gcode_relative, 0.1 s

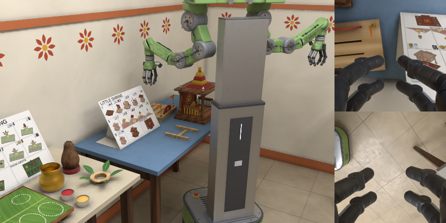R 155 -707 400, 0 0 -100, 9 -100 0, 40, tips 18 -28 147, 18 28 147, -18 27 147, -18 -27 147. L 411 375 283, -1 1 -100, -70 72 1, 16, tips 19 16 147, 18 -16 147, -18 -16 146, -18 16 146. Base. Camera -1777 885 895, 90 -26 -34, -28 -96 0

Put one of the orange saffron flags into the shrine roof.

T1 G91 G1 X0.0 Y0.0 Z0.0 A0.0 B0.0 C0.0 S40.0
T2 G91 G1 X5.4 Y-12.2 Z-21.9 A0.0 B0.0 C1.6 S16.3
